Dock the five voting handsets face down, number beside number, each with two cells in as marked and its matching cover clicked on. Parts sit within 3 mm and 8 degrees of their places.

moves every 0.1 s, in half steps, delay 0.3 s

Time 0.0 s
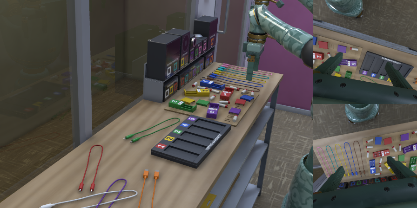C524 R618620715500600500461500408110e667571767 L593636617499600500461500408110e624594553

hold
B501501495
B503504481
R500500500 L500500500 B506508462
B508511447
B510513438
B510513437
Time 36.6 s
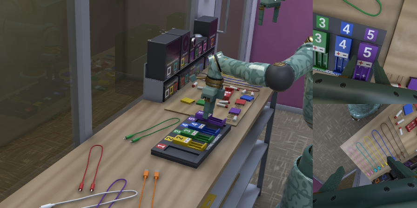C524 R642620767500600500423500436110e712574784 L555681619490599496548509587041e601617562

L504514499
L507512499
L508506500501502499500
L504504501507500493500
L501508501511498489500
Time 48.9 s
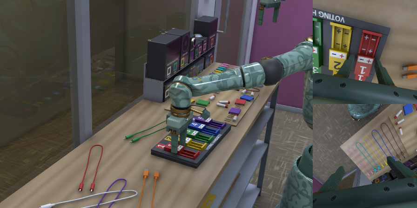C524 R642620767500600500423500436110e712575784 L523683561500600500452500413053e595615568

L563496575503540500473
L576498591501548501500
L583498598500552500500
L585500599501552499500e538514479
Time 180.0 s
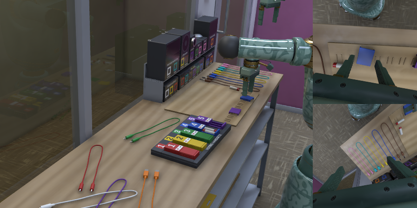C524 R642620767500600500423500436110e711575784 L610685693500600500441499419054e572614633

L500520497
L500522497
L500518500
L501512499
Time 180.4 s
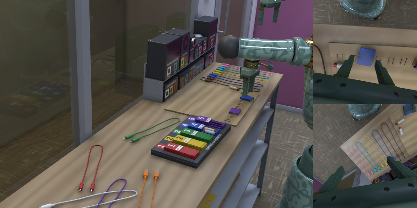C524 R642620767500600500423500436110e711575784 L610686693500600500441500419054e572616633

L501506499
hold
hold
L500500500500502500481
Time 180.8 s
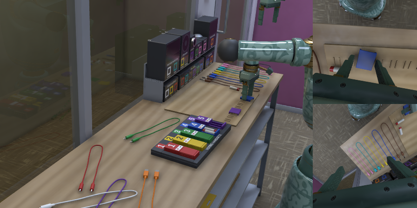C524 R642620767500600500423500436110e711575784 L610690693500600500441500419054e572618633

hold
hold
hold
hold
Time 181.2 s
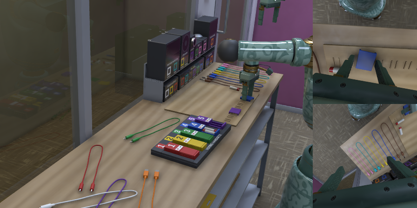C524 R642620767500600500423500436110e711575784 L610690693500600500441500420054e572618633

hold
hold
hold
L501476499500500500493
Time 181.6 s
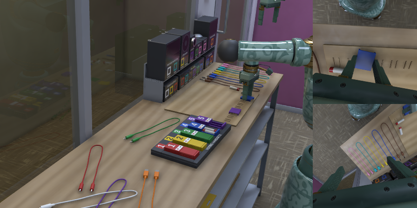C524 R642620767500600500423500436110e711575784 L610690693500600500441500420041e572618633

L500454497
L490452484501498501500
L476464465
L455478435501498501500
L435488409503496503500
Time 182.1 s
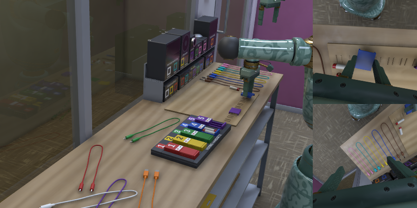C524 R642620767500600500423500436110e711575784 L609683692500600500441500419041e572613631

L425494394503494506500
L423498388503496506500
L424500384501496507500
L427500381501496507500
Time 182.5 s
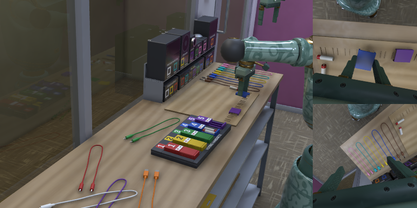C524 R642620767500600499423500436110e711575784 L597680675498600503443501418041e573612606

L432500378501494507500
L435500375501494507500
L438500373501496507500
L438500373503496506500
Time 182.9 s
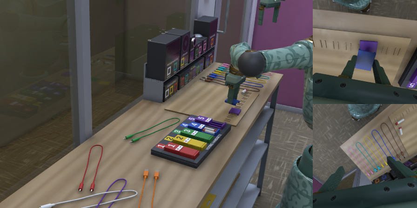C524 R642620767500600499423500436110e711575784 L582680651494600505446501416041e587614576

L437500374503494506500
L435500375501494507500e582508449
L437500380501496507500e569510462
L441500390501496507500e555512473
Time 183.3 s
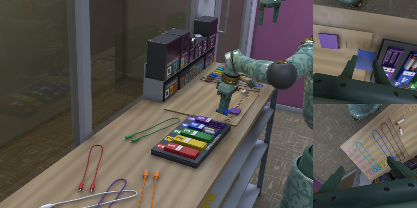C524 R642620767500600499423500436110e711575784 L569680625490599508448501414041e607615557

L455504415e537510483
L472508446500498503500
L485504476500498503500
hold
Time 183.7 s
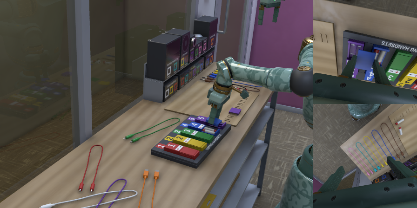C524 R642620767500600500423500436110e711575784 L557681603486599509451501413041e619618551

hold
hold
L499504499
L499506496
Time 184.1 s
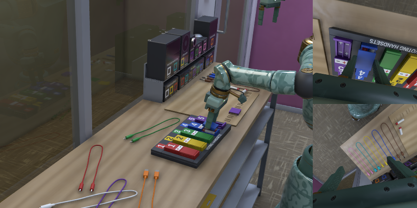C524 R642619767500600500423500436110e711575784 L555681600485598509451500413041e620618551

L500508497
L501506499
L503506500
L504504499499500499500
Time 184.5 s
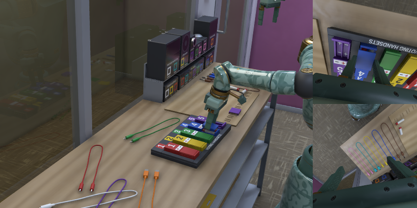C524 R642620767500600500423500436110e711575784 L555682600485598509451500413041e620618551

L504506499493500490500
L501508499489500480500
L500512500489500477500
L497512500490500482500
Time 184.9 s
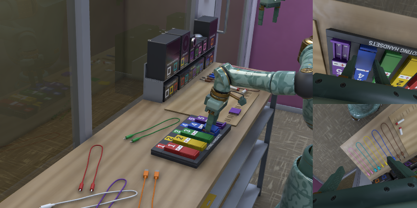C524 R642620767500600500423500436110e711575784 L555684599487599507451500413041e619618551

hold
L500502500497500497500
hold
hold
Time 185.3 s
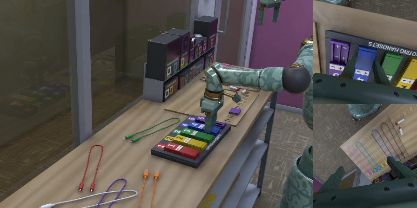C524 R642620767500600500423500436110e711575784 L555686600500600500452500413041e611616555

L500508500
L500514500
L500520500
L501526499
hold
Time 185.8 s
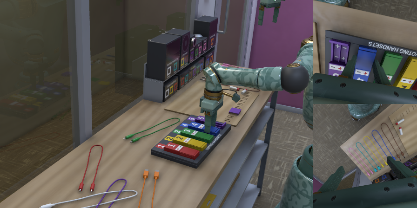C524 R643620767500600500423499436110e711575784 L555686600500600500452500413041e611616555

L500524500
hold
hold
L501512499
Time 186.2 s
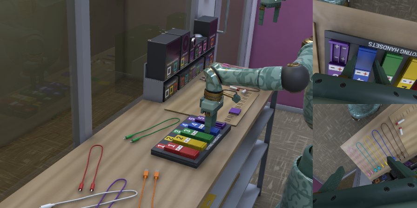C524 R643620767500600500423499436110e711575784 L555686600499600499452499413042e610616555

L501502499501500499511
L500500500
hold
hold
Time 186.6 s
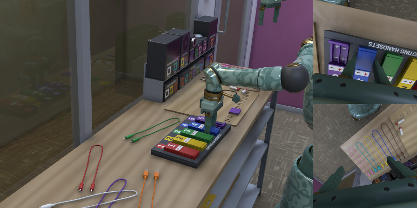C524 R642620767500600500423500436110e711575784 L555686600500600500452500413052e611616555

hold
hold
L501482499
L503468503
L508472517
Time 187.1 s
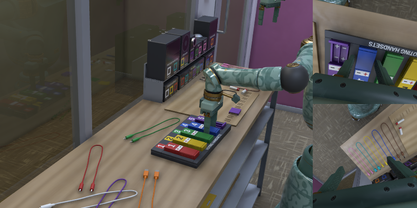C524 R642620767500600500423500436110e711575784 L555686600500600500451500413053e611616555

L514484537
L524494569500502500500
L535498598500504500473
L544500615500506500500
